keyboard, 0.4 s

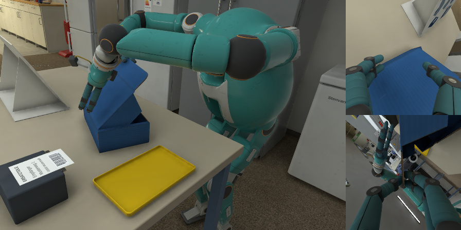R -151 226 858, 30 18 -94, 59 73 33, 0, tips 0 -8 145, 12 7 146, -12 7 147. L -232 293 692, -43 80 42, 3 -46 89, 84, tips 0 51 146, 12 -50 146, -12 -50 147. Base. Camera 443, 3 45 89, 100 -7 0

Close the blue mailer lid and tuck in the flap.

L> a33 f29 w50 e2 l1
